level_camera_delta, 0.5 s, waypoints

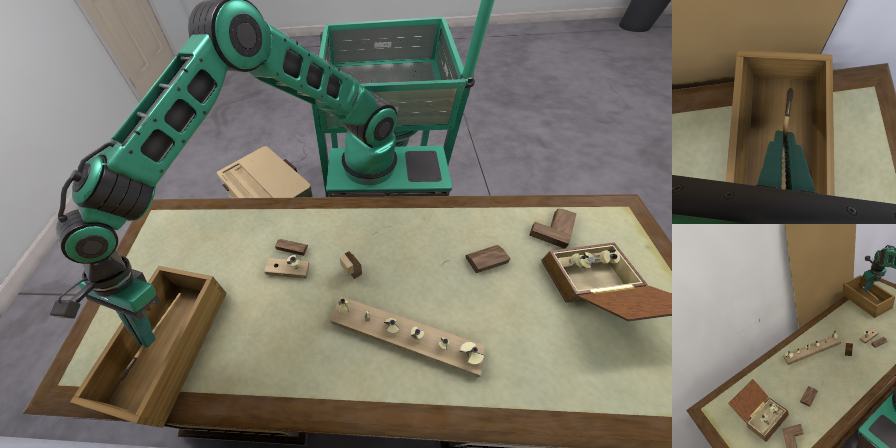R -451 635 205, -10 95 -29, -94 1 33, 5. Camera 726, -6 79 60, 100 8 0

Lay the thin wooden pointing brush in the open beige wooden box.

R500566499500500501495
